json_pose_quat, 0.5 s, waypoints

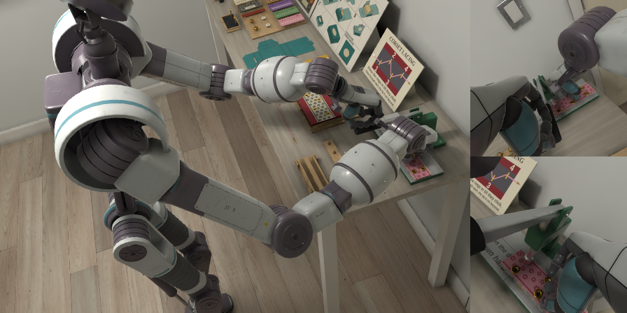R 828 -60 22, -5 11 -99, 94 34 -1, 1, tips 24 42 134, 27 72 136, 9 54 84. L 684 6 160, 1 -1 -100, -100 0 -1, 0, tips 24 -49 132, 29 -64 134, 9 -55 84. Base. Camera 189 -1028 1293, 6 69 -72, 95 -26 -17
{"right": {"position": [0.828, -0.060, 0.022], "rotation": [0.054, -0.573, -0.817, -0.032], "gripper": 0.001, "thumb": [0.024, 0.042, 0.134], "index": [0.027, 0.072, 0.136], "middle": [0.009, 0.054, 0.084]}, "left": {"position": [0.684, 0.006, 0.160], "rotation": [0.001, 0.707, -0.707, 0.004], "gripper": 0.000, "thumb": [0.024, -0.049, 0.132], "index": [0.029, -0.064, 0.134], "middle": [0.009, -0.055, 0.084]}, "base": [0.000, 0.000, 0.000]}

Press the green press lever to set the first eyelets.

{"right": {"position": [0.831, -0.061, 0.021], "gripper": 0.000, "thumb": [0.024, 0.046, 0.132], "index": [0.027, 0.069, 0.134]}, "left": {"position": [0.683, 0.006, 0.137], "thumb": [0.025, -0.054, 0.130], "index": [0.028, -0.060, 0.133], "middle": [0.009, -0.056, 0.080]}}
